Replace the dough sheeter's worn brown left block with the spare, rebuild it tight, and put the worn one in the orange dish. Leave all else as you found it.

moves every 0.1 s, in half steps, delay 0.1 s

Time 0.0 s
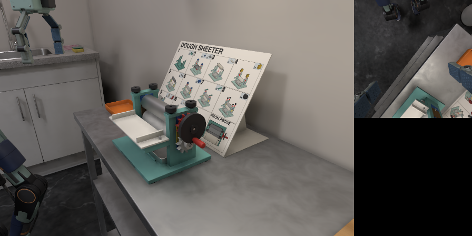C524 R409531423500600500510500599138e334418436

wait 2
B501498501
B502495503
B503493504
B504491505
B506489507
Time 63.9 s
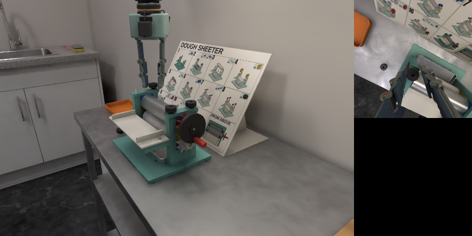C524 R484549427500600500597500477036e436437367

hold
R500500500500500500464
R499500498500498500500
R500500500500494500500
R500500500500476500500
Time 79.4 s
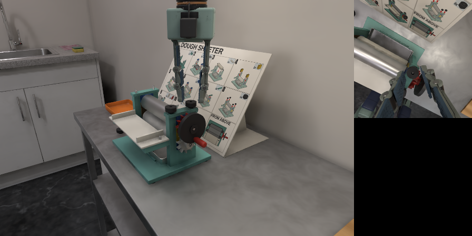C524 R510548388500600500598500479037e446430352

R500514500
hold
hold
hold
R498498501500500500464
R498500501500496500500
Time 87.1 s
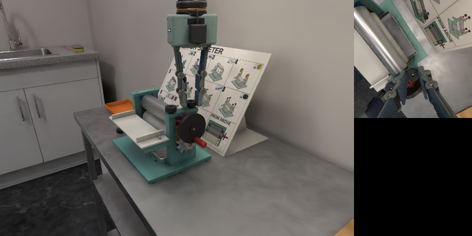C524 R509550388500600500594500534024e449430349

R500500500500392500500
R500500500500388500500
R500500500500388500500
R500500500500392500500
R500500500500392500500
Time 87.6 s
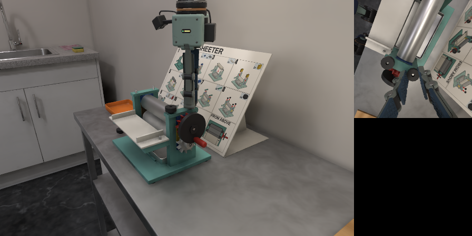C524 R509550388500600500507500600024e454430342

R500500500500390500500
R500500500500390500500
R500500500500392500500
R500500500500388500500
R500500500502390499500
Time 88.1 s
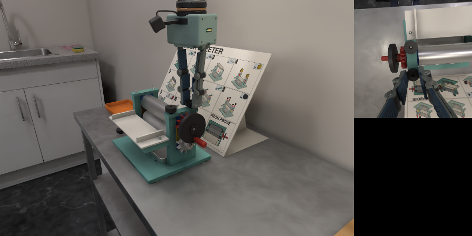C524 R510550388500600500417500556024e458430337

R500498500502390499500
R500498500500392500500
R500498500500390500500
R500498500500392500500
R501498502502392499500
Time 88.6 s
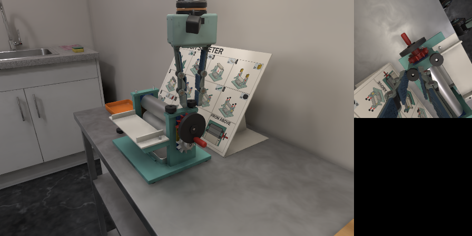C524 R509550388500600500410500456024e463431331

R501498502502390499500e525510472
R501498502502392499500
R501498502502390499500
R501498502502390499500
R501498502502396499500
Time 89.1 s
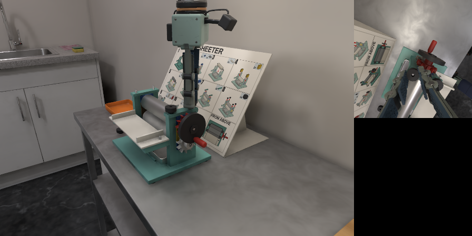C524 R509550387500600500481500402024e468433326

R501498502502436499500
R501498502502476499500
hold
hold
R501498502502502499512
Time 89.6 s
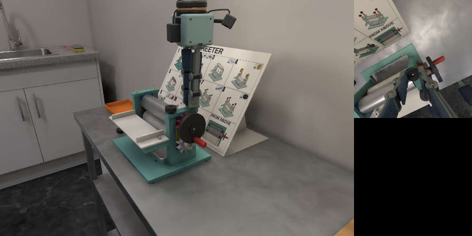C524 R509550387500600500532500405024e472435322

R501498502502506499500
R500498500500526500500
R499502498501550502500
R500502500501578502500
R499500498500598500500
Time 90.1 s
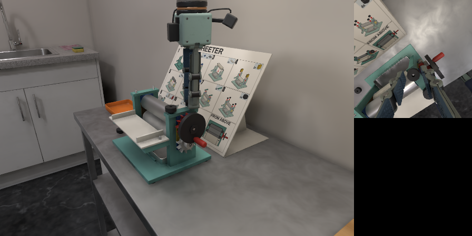C524 R510550388500600501512501401037e470434324

R498500501500608500500
R498500501500610500500
R502500499498610501500
R500500500498608501500
R500500500500610500500
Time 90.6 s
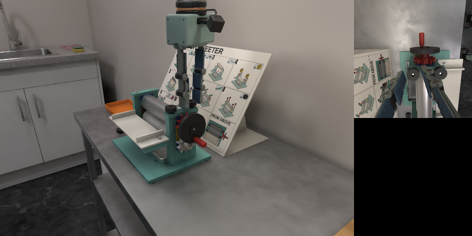C524 R510550388500600500424500435036e464431330

R500500500500608500500
R500500500500610500500
R500500500500612500500
R499500498500608500500
R500500500500608500500
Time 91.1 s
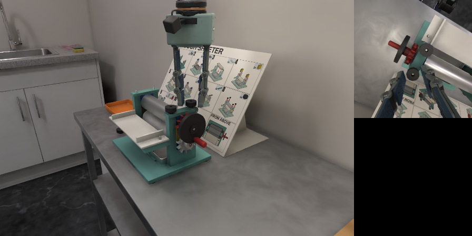C524 R510550388500600500406500535036e459430336

R500500500500610500500
R500500500500608500500
R500500500500608500500
R500500500500608500500
R500500500500608500500
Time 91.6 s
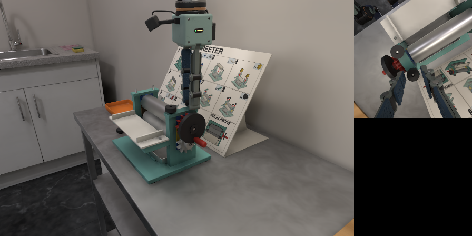C524 R509550388501600500483500599036e454429342

R500500500500610500500
R500500500500610500500
R500500500500610500500
R500500500500612500500
R500500500500610500500
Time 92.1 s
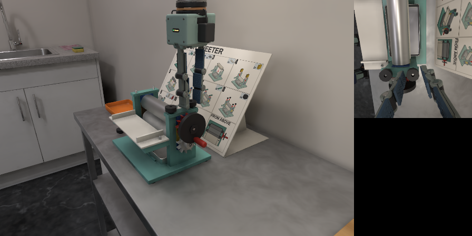C524 R510550388500600500577500564036e450430347

R500502500500608500500
R500502500500602500500e489502513
R500500500500564500500
R499498498500522500500
hold
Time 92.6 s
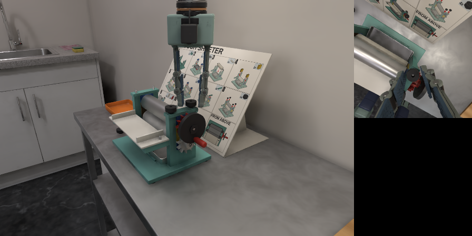C524 R510550388500600500598500480037e447431351

R500500500
R502500499500498500464
hold
R500500500500494500500
R498500501500476500500
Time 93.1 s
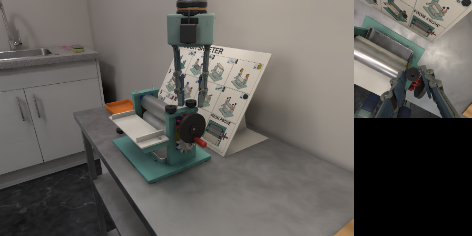C524 R510550388500600500598500479031e446431351

R501500502500452500500
R501500502500424500500
R500500500500402500500
R500500500500392500500
R500500500500388500500
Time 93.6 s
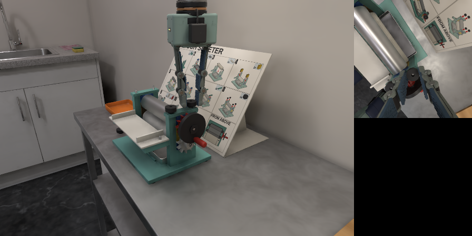C524 R510550388500600500590500544026e450430347

R500500500500390500500
R500500500500390500500
R500500500500390500500
R500500500501392502500
R500500500501390502500
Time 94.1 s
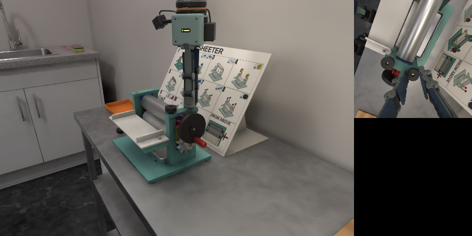C524 R510550388501600500507500600026e454429342

R500500500500390500500
R500500500500392500500
R500500500500390500500
R500500500500392500500
R500500500500392500500
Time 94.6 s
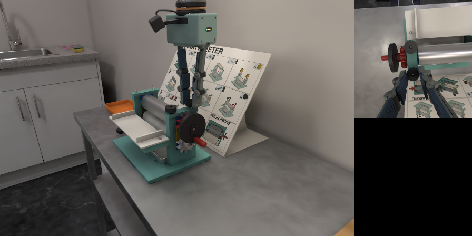C524 R510550388501600500417501556026e458430337

R500500500500390500500
R500500500500388500500
R500500500500390500500
R500500500500390500500
R500498500500390500500
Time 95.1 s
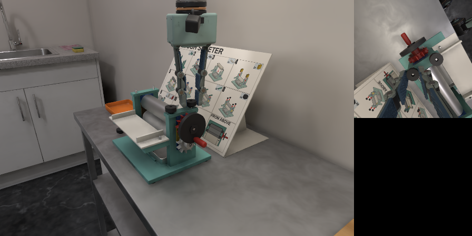C524 R509550388500600500410500456026e463431331

R500498500502392499500
R500498500502392499500
R500498500500392500500
R500498500500392500500
R500498500502400499500
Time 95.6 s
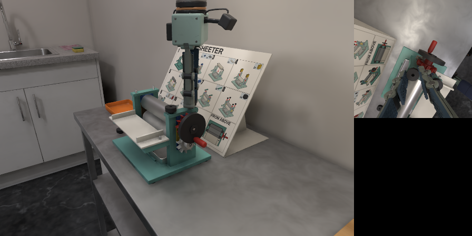C524 R509550387500600500493500400026e469434325

R501498502500438500500
R501498502500478500500
hold
hold
R501498502502502499510
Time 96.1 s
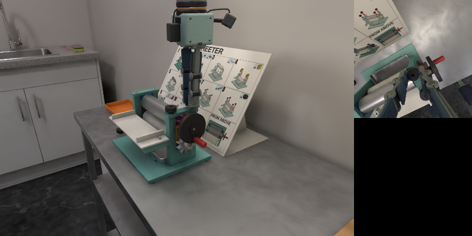C524 R509550387500600500531500405026e471435323

R501498502502506499500
R500498500500526500500
R499502498498548501500
R500502500500576500500
R500500500500598500500
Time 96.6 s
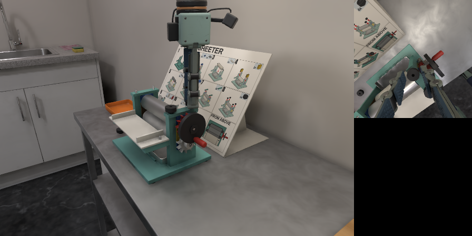C524 R510550388500600500505500400036e470434324

R498500501500606500500
R500500500500610500500
R499500498500610500500
R500500500500610500500
R500500500501610502500
